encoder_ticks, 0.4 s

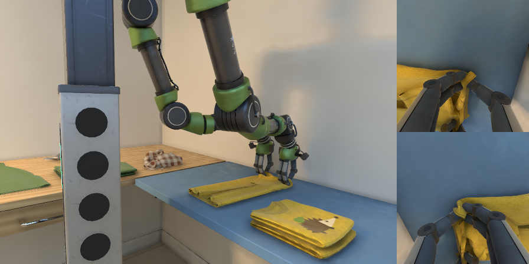R joints -25 23 65 -14 -52 -156, 615 5 822, -4 -1 -100, -99 -11 4, 0, tips 0 -8 145, 12 7 146, -12 6 147. L joints -12 14 77 -14 -55 -157, 607 131 823, -3 0 -100, 99 11 -3, 0, tips 0 10 144, 12 -3 146, -12 -5 146. Torso joints 693. Base. Camera -178 -701 1133, 48 87 -12, 88 -48 2
1764,2304,2786,1883,1457,271,0,0,-8,145,12,7,146,-12,6,147,1912,2205,2928,1890,1426,257,0,0,10,144,12,-3,146,-12,-5,146,693,0,0,2048

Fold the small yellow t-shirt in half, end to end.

1757,2262,2874,1874,1438,274,0,0,18,129,12,-13,136,-12,-15,136,1903,2167,3005,1875,1413,263,0,0,-14,131,12,15,136,-12,14,136,693,0,0,2048
